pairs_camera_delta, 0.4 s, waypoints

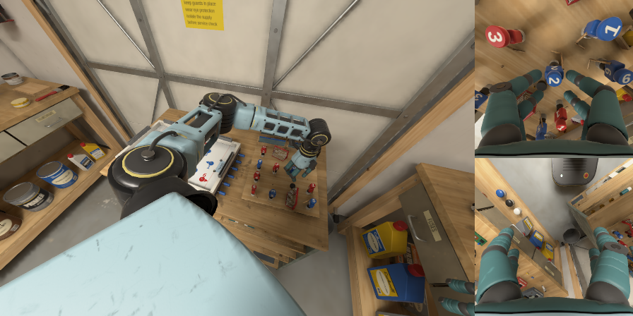R 365 245 202, 0 64 77, -60 -62 52, 112, tips 19 -66 131, 19 66 131, -19 66 131, -19 -66 131. L 245 65 655, 0 65 76, 91 -32 27, 33, tips 18 24 131, 19 -25 131, -19 -24 131, -19 24 131. Base. Head 53 50. Camera 602, 0 -64 -77

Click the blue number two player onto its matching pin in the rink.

R: position x=+0 y=+0 z=+0 | L: position x=+0 y=+1 z=+1 grip=-26 thumb thumb_x=+0 thumb_y=-12 thumb_z=-2 index index_x=+0 index_y=+18 index_z=-4 middle middle_x=+0 middle_y=+18 middle_z=-5 ring ring_x=+0 ring_y=-18 ring_z=-5 | base forward=+0 left=+0 turn_left=+0.0 | head pan=-0.2 tilt=+0.0
